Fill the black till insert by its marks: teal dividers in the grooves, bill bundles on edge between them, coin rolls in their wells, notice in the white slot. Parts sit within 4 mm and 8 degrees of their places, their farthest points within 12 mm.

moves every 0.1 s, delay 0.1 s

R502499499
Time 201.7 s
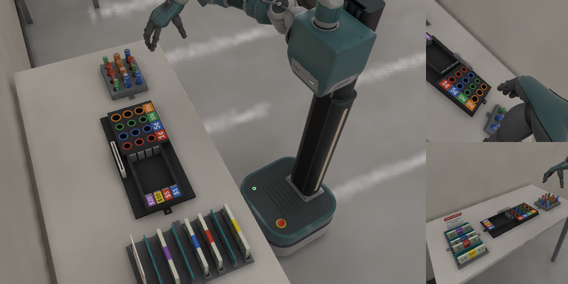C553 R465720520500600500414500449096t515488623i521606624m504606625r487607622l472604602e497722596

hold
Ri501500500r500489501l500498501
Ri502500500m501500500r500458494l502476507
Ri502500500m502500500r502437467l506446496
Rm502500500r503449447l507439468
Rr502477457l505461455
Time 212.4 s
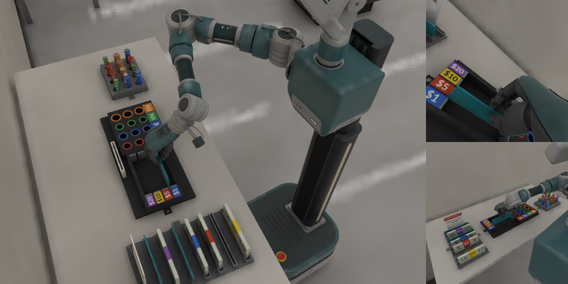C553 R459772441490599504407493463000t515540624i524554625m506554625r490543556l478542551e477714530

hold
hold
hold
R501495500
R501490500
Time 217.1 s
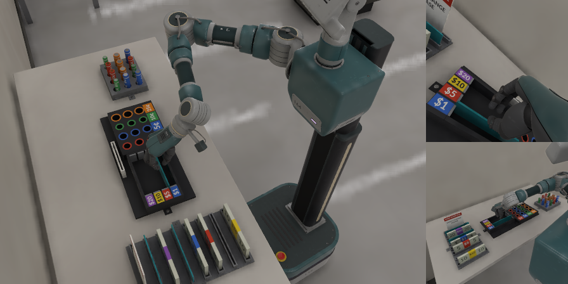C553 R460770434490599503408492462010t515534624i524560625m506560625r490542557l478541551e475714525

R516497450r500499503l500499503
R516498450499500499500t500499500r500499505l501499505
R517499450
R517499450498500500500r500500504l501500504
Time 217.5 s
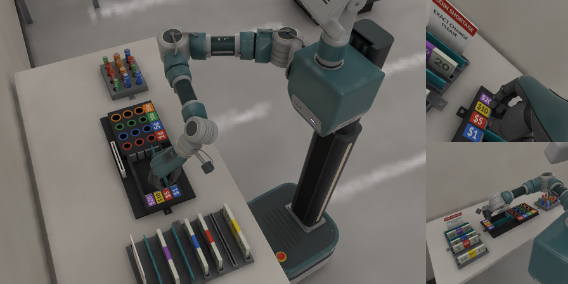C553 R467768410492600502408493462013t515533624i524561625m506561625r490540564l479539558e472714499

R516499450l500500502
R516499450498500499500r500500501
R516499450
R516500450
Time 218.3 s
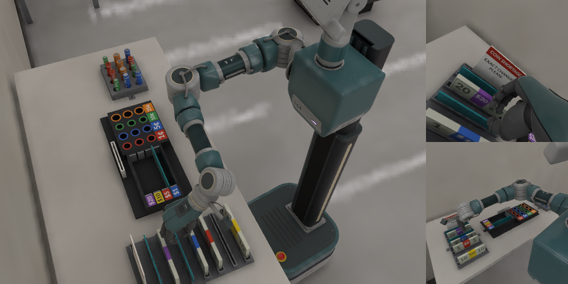C553 R478771372495600499407495462013t515533624i524561625m506561625r490540566l479539559e480716464

R503513494
hold
R501500501
hold
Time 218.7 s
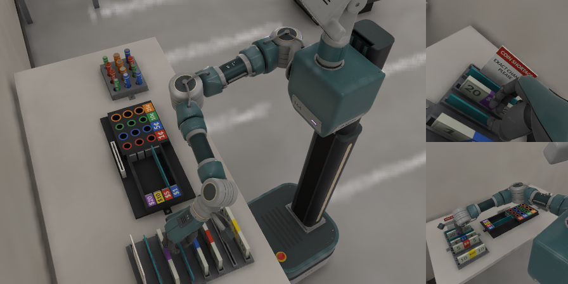C553 R479775369495600499407494462013t515533624i524561625m506561625r490540566l479539559e482719460

hold
hold
R502508500t500504500i500495500m500495500
R502516500
R502517500i500495500m500494500
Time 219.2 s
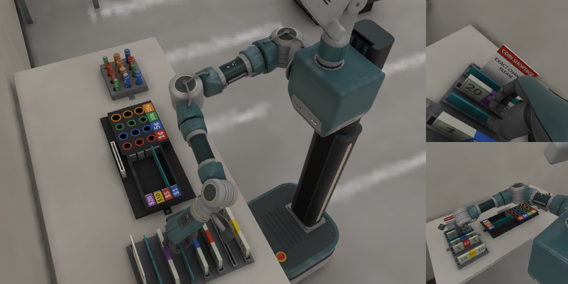C553 R479779370495600499407495462007t515535624i524558625m506558626r490540566l479539559e483721460

R502512500t500503500i500495500m500494500
R502507500t500503500i500495500m500494500
Rt500503501i500495500
R501501500t500504499i499499499m500498498
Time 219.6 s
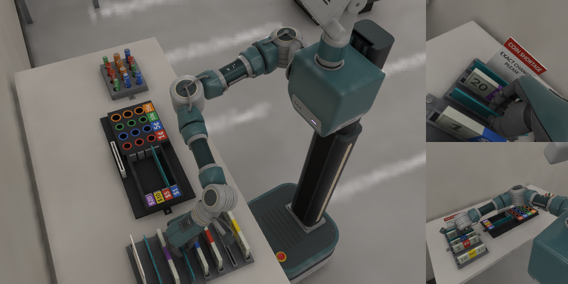C553 R479782369494600499407494463001t515537624i524553626m506553626r490540566l479539559e483723460

Rt501509496i499497498m499496497r500501498l501501498
Rt502514494i498496497m499495496r500500497
Rl501500497
R501496500i499494498m500493497r500500497l501500497
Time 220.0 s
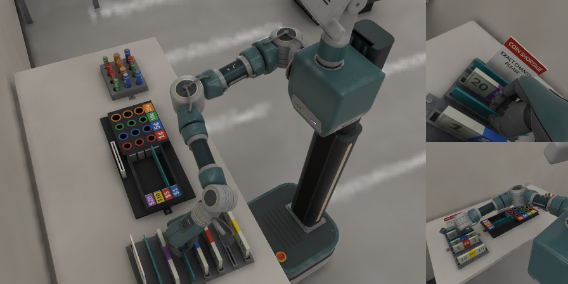C553 R479782369495600499407494462000t515538624i523553625m506553625r490540564l479540558e483723460

R501491501r500500497
R500481501r500500497l500500498
R499473505t501512496r500500497l500500498
R494469518
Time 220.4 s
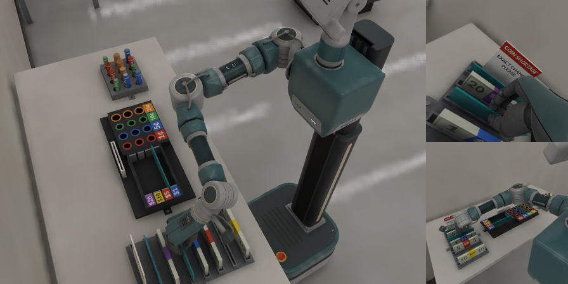C553 R479776370494600499407494462000t515538624i524553625m507553625r490540560l479539554e482719461

R488470533r500501497l500501498
R482478546
R480487551
R480493552i498495498r500501499l500501499e484498555
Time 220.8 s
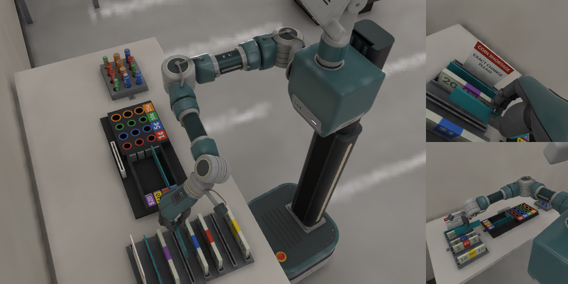C553 R473767384494600498408494462000t515538624i524553625m507552625r490541557l479540552e477714472

R480495552e488499556
R480495551e492500556
R480495551m499494497r499501499l500501499
R481497552
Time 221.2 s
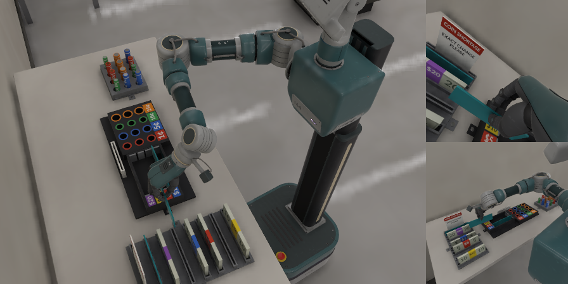C553 R465765406494600498408494462000t515538624i523553625m507552625r490542557l478541552e472713495

R480497552
R480499551
R481502549
R485507540500499499500
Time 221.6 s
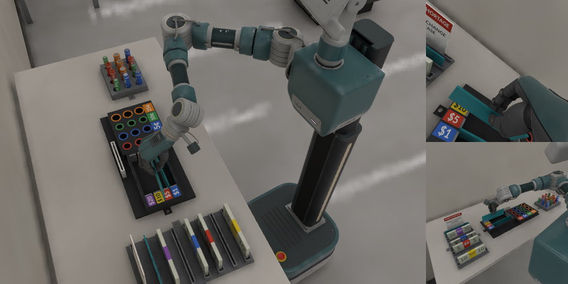C553 R456764428494600498408494462000t515538624i523553625m506552625r490542556l478542551e473712519

R490511528
R495512514500500500500
R499509504
R501504499
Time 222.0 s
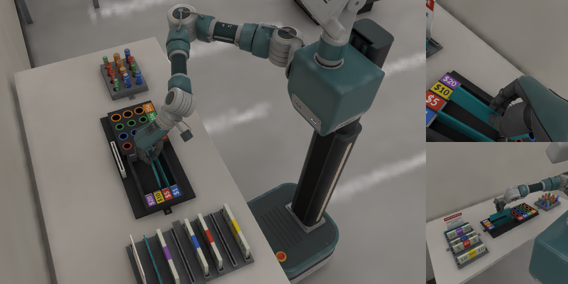C553 R452769438495600498408494462000t515538624i523553625m506552625r490542556l478542551e478714532

R502501499
hold
hold
R501503499501498501500
R500506499502497501500
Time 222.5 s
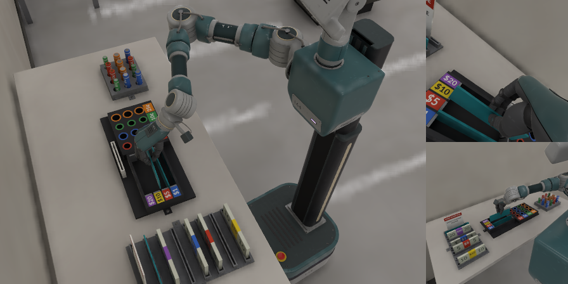C553 R452769438495600498408494462000t515538624i523553625m506552625r490542556l478542551e478714532

R500506499
R501503499
R501502499500499500500
R501502500
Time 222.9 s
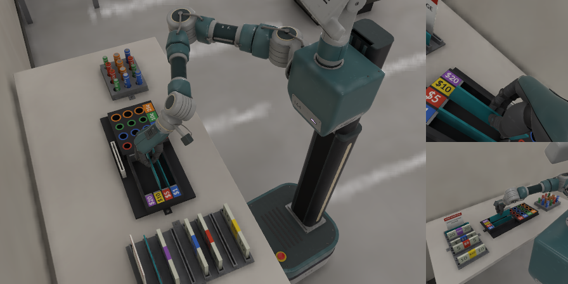C553 R452771438494600499409494459000t515538624i523553625m506552625r490542556l478542551e477715532

R501503500
R502504500
hold
hold
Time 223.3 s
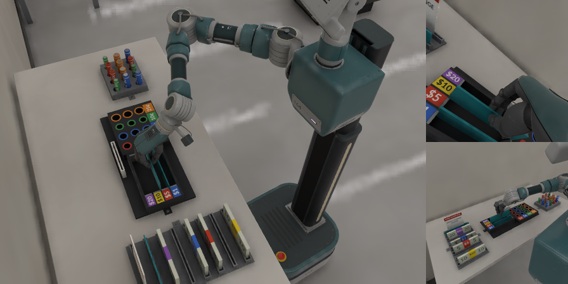C553 R452773438494600499409494459000t515538624i523553625m506552625r490542556l478542551e478716532

hold
hold
R502507501499500500500
R502514501
R502519501
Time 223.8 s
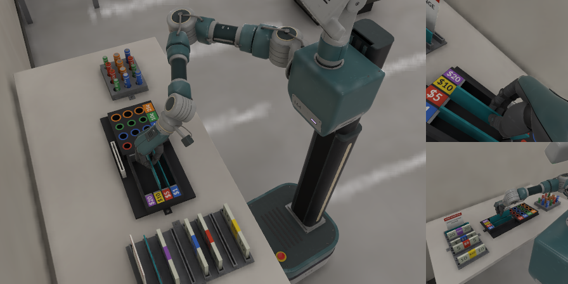C553 R452774438494600499409494459000t515538624i523553625m506552625r490542556l478542551e478716532

R501520501499500499500
R502517500
R502511500498500499500
hold
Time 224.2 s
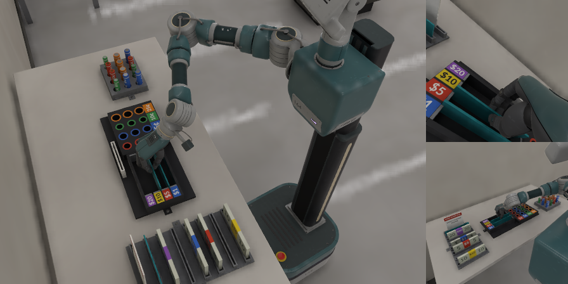C553 R452781438495600497409494459000t515538624i523553625m506552625r490542556l478542551e478720532

R502502499
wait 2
R502503499t500509497i499496499m500496498
Rt500503499i500499499m500498499
Rt500499500i500501500m500501500
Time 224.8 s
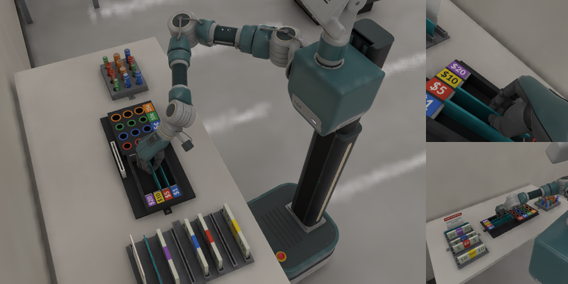C553 R452781438495600496409494459000t515538624i523553625m506553625r490542556l478542551e478720532

R502501499t500498500i500501500m500501500
R502490499t500498500i500502500m500502500
R502477497t500498500i500502500m500502500
R503466485t500495500i500506500m500506500r500499501l500499501e495485490
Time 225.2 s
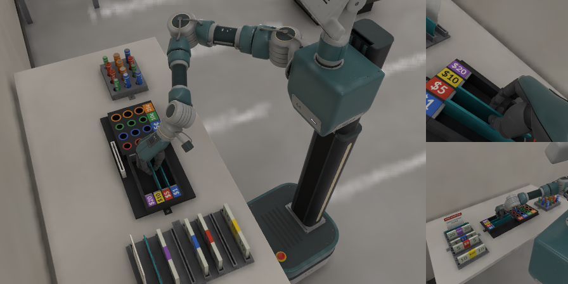C553 R452781438496600496409494459003t515536624i524555625m507555626r490542556l478542551e478720532

R505464471m500506500r500497503e490482472
R506468458501501501500t501498501r500499506l500499504e487485459
R506476452r500499505l501497504e489492452
R507481449l501498506
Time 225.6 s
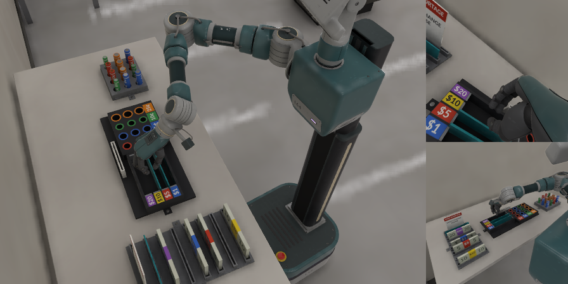C553 R453768428495600496409494459013t515532624i524561625m507560625r490540559l478541552e474713523

R507484448500501500500r500500502l501499504
R508489448r500500502
R508488447r500500502l501500502
R508490447r500500502
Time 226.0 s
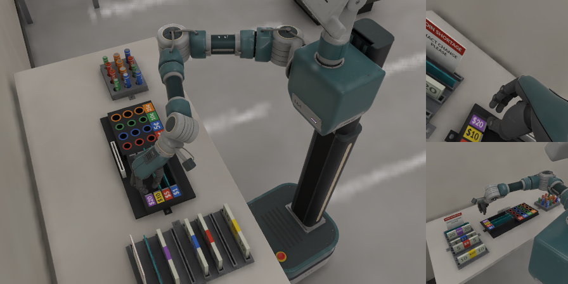C553 R455761406495600497409495460013t515533625i524561625m507561625r490540563l479539558e472711501

R507490447500501501500r500500502l500500501
R507492447
R508493446
R508495446
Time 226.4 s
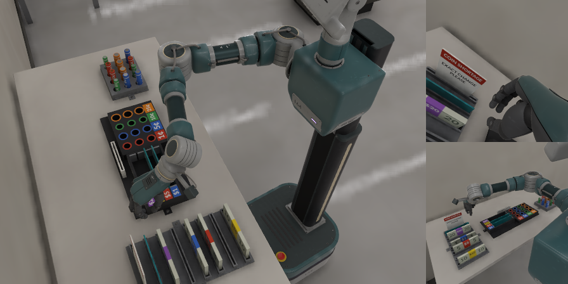C553 R457757384495600498408495461013t515533625i524561625m507561625r490540565l479539560e475709479

R507499449500501501500
R506511462
R504524477
R501534491
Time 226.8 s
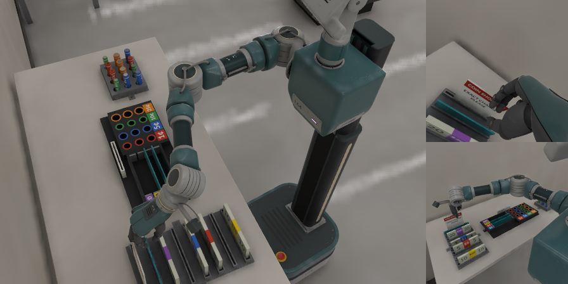C553 R460758364495600499408495462013t515533625i524561625m507561625r490540566l478539560e483709459

R501536499
R501534502
R501528501
R501517500
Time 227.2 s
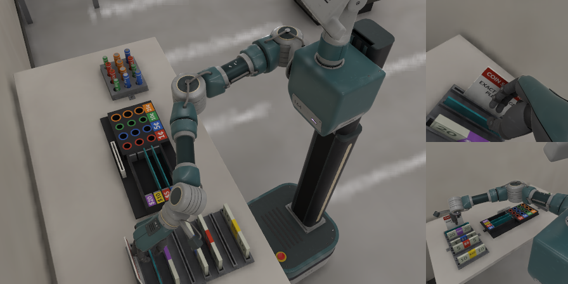C553 R460774362495600498408495462013t515533625i524561625m507561625r490540566l478539560e485718456

hold
R502500500
Rm500501500
R501501500t500504500i500497500m500497500
R501507500499500501500t500506500i500495500m500495500
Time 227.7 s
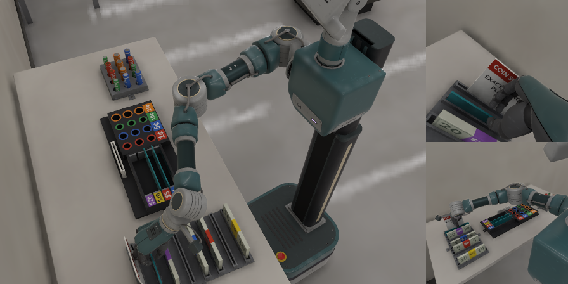C553 R460776361495600498408495462013t515533625i524561625m507561625r490540566l478539560e485719456

R502513500499500502500t500506500i500495500m500495500
R502513500499500502500t500506500i500494500m500495500
R502510500t500506500i500494500m500495500
R502506500t500502500m500499500
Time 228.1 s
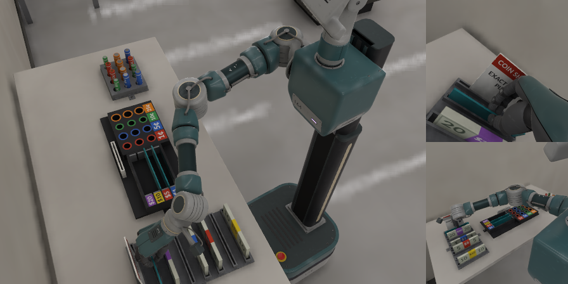C553 R460781361493600497408492462002t515538625i524556626m507556626r490540566l478539560e485721456

Rt501508497i499497498m499498498
R501502500t501513495i498496497m499496497r500500497l501500497
Rt502517494i498494497m499494497
Rt502515494r500500497
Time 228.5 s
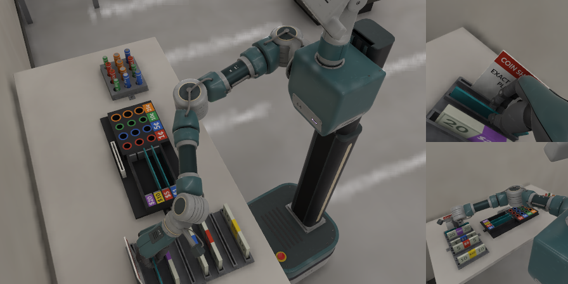C553 R460782361493600496408492462000t515540625i524555626m506555625r490540565l479539559e486722455

R501499500t502514495r500500497l501501497
R501497500
R501492500t502513495i498492497m500493497r500500497
R501481500r500501497l500500498
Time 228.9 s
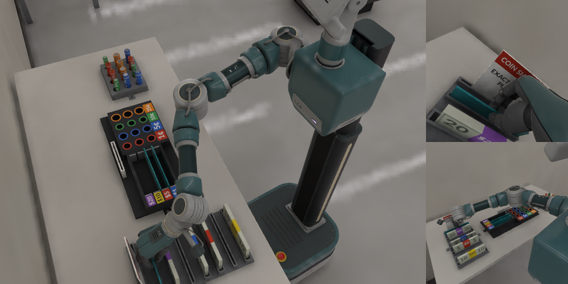C553 R460782361493600497408492462000t515541624i524555626m506555625r490540561l479540555e486721455

R501470501
R501457500r500501498l500500498
R501448501
R500444505
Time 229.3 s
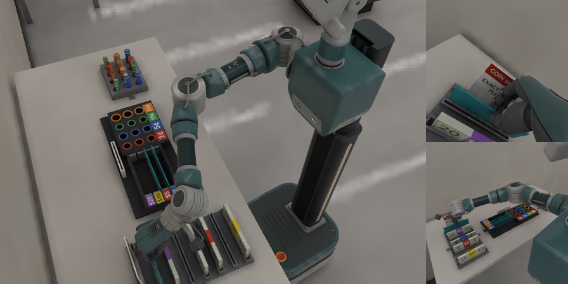C553 R460771361493600496408492462000t515540624i523555626m506555625r490541558l479540553e484716456

R498448512m500494497r500501498l500501499
R495463528
R492481544e480493540
R490497554r499502499l500501499e478503551
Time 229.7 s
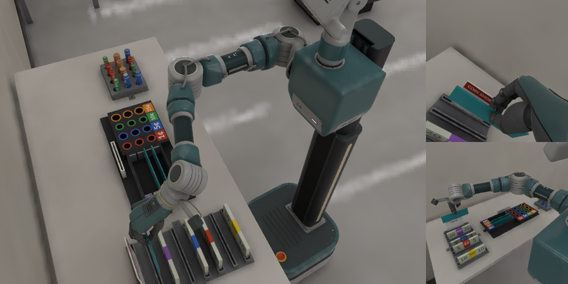C553 R459751367493600496408492462000t515540624i523555626m507555625r490542556l478541552e481705462

R490506555
R490511555
R491512554
R491512554501500499500
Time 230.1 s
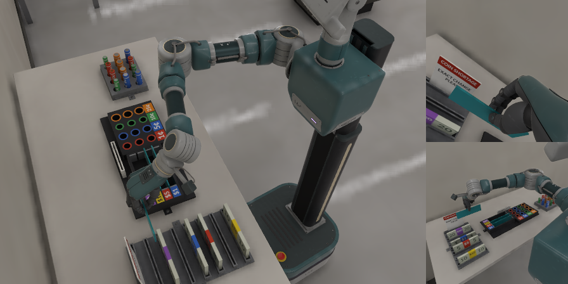C553 R454752389492600496408491462000t515540624i523555626m507555625r490543556l478542551e473706484

R491513553
R490514553
R491515553
R491516553
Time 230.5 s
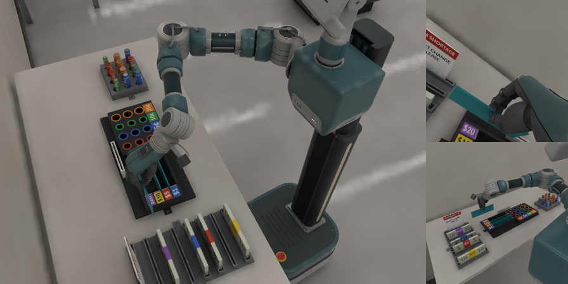C553 R450757412493600497408492462000t515540624i523555626m507555625r490543556l478542551e472709507

R492517550
R493518540
R496518527501500500500
R498516513
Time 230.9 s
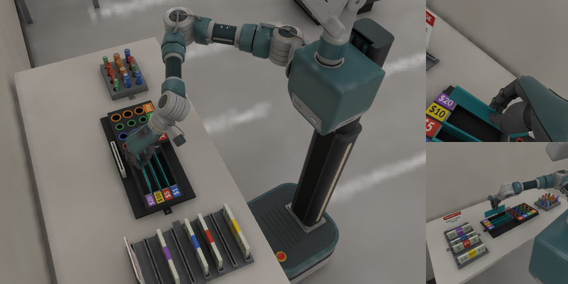C553 R447764432493600496408492462000t515540624i523555626m507555625r490543556l478542551e476712527

R500510503
R501504499
R502501499
hold
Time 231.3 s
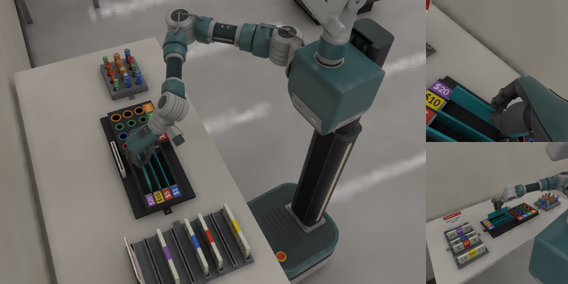C553 R446769435493600497408493462000t515540624i523555626m507555625r490543556l478542551e477714529

hold
R502502500
R502504500500499500500
R502505500
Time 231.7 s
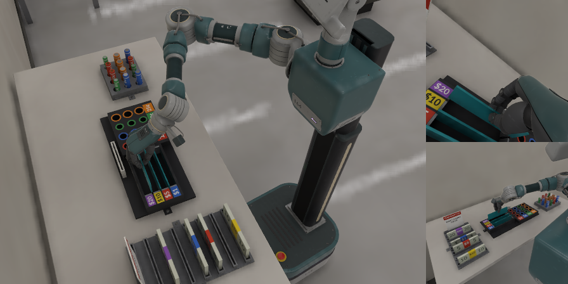C553 R446770436493600497408493462000t515540624i523555626m507555625r490543556l478542551e477714529

R501503500
R501503500
R501502500
R502503500
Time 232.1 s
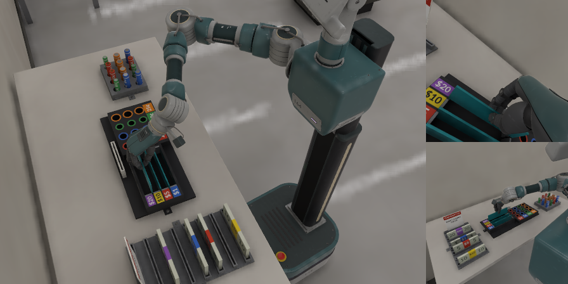C553 R446772436493600497408493461000t515540624i523555626m507555625r490543556l478542551e477715530

R502503500
R502503499
hold
hold
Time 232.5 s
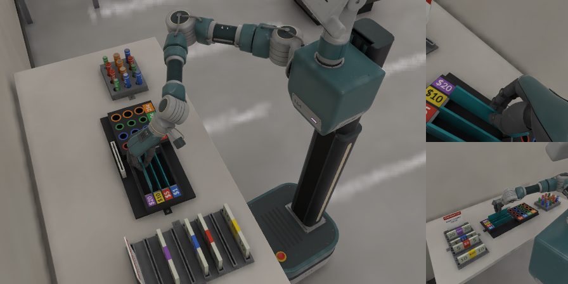C553 R446773436493600497408493461000t515540624i523555626m507555625r490543556l478542551e477715530

hold
R501507501499500500500
R501514501
R501519501
R501520501500500499500
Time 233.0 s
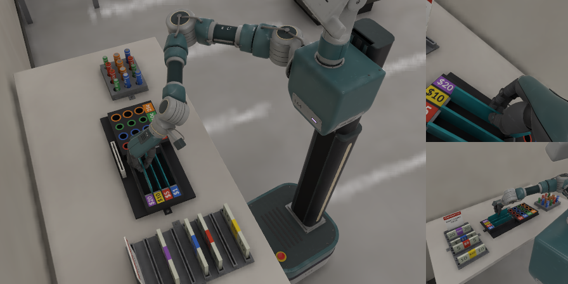C553 R446776435493600496408492461000t515541624i523555626m507555625r490543556l478542551e477717530

R502517500499500499500
R502511499
R502506499499500499500
hold
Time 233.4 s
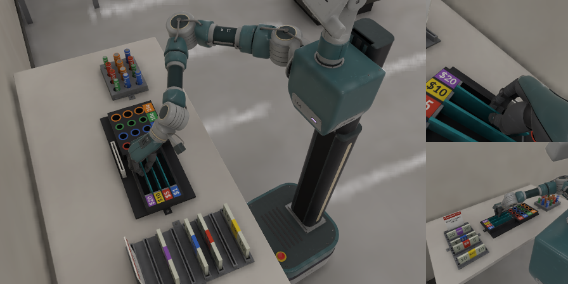C553 R446781436494600495408492461000t515540624i523555626m507555625r490543556l478542551e477719530

hold
Rt501510497i499494498m499496498
R502503499t500503499i500498499m500499499
Rt500499500i500501500m500501500
R502501500t500499500i500502500
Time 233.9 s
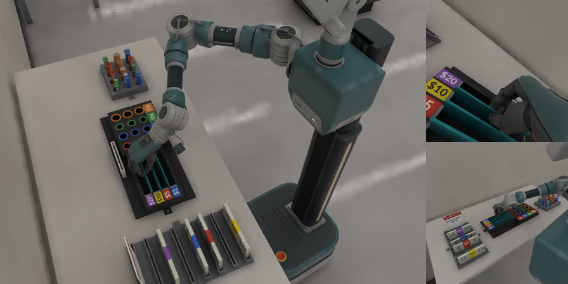C553 R446781436494600495408493461000t515540625i523555626m507555625r490543556l478542551e477719530

R502488500t500498500i500502500m500502500
R503473497t500498500i500502500m500502500
R512466484501500499500t500494500i500505500m500505500r500499501l500499501
R522469469502500498500t500491500i500508500m500508500r500499502
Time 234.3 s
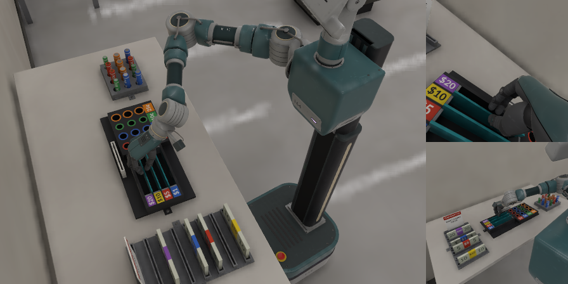C553 R447775435495600495408493461005t515537625i523558626m507558625r490543556l478542551e477718530

R530478457502500497500r500498506l501498505e488488458
R533488453502500497500r500499504l501499504e490491451
R534494452502501497500i500501500r500499507l501498504e493497448
R535496452502501497500r500499505l501499504
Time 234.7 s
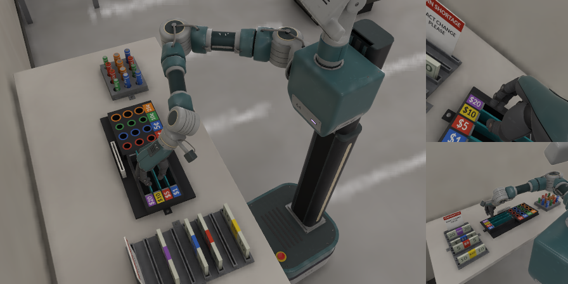C553 R460767415500600498408499461021t515529625i523565626m507565625r490541561l478539555e472713508

R535500452502500498500l501500504
R535498452501500498500r500500502
R535499452501500498500r500500501
R535500452502500498500
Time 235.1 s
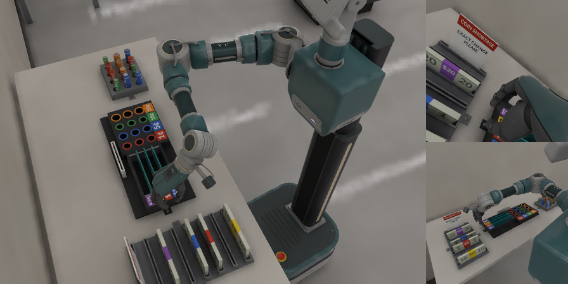C553 R474767395503600500408503462021t515529625i523565626m507565625r490541566l479539559e473713485

R534502451502500498500
R533505454502500497500
R526511464501500497500
R517515477501500497500
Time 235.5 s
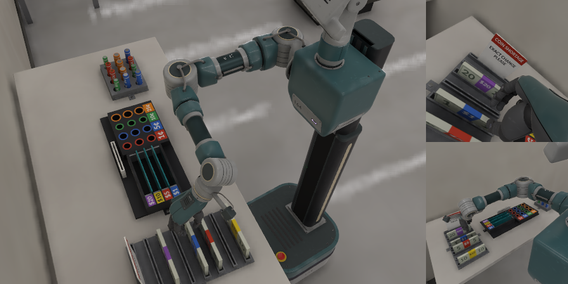C553 R486769378507600503408508462021t515529625i523565626m507565625r490540566l479539559e478714468

R508511489
hold
hold
hold
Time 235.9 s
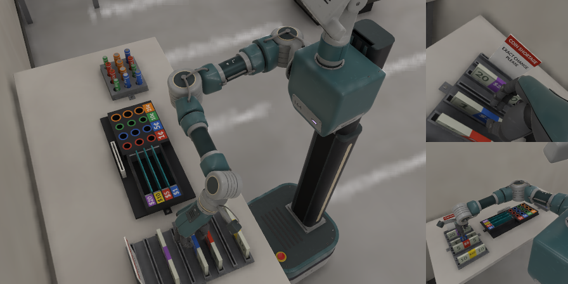C553 R489772373509599504408510462021t515529625i523565626m507565625r490540566l479539559e482716461

hold
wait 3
R501500501
hold
hold
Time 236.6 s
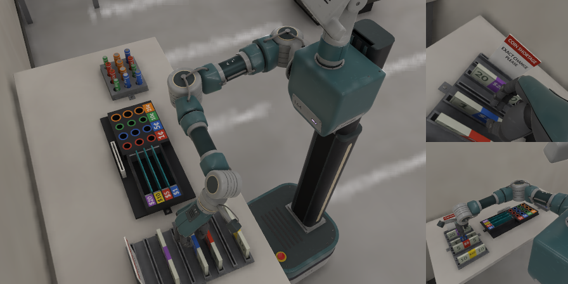C553 R488772374509600504408510462021t515529625i523565626m507565625r490540566l479539559e482716461

hold
R501506500500501501500t500506500i500494500m500496501
R502512499
R502514499500500501500t500506500i500494500m500495500
R501511500t500505500i500494500m500494500
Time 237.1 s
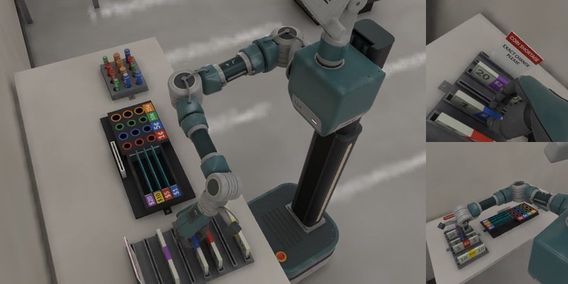C553 R488776374509600504408509463012t515534625i523560626m507562626r490540566l479539559e482718461

R501506501t500505500i500494500m500494500
Rt500500499i500499499m500494499
R502501500t501506498i500497498m499498498
Rt501511496i499495498m499497498r500500498l500500499
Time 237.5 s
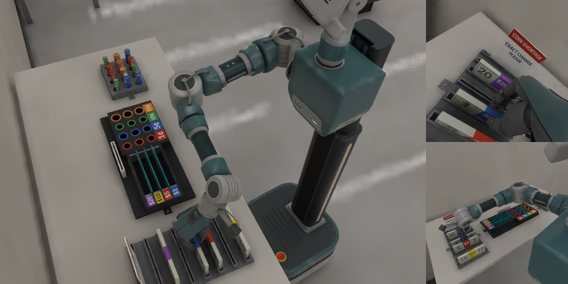C553 R488778374508600504408509462008t515534625i524557625m507557626r490540566l479539559e482719461

Rt502517495i499493498m499496498r500500497l500500497
Rm500494498
R501497500i498492497m500494497r500500497l501501497
R501492500t501514495r500500497
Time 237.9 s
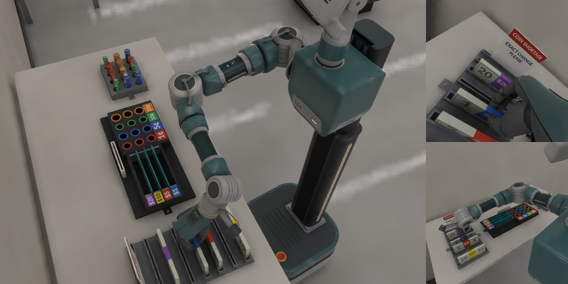C553 R488778374508600504408509462006t515536624i524557626m507558626r490540563l479539557e482719461

R500481501l501501498
R499472506r500500497l500500498
R493467520
R487467534r500501497l500500498e484487533
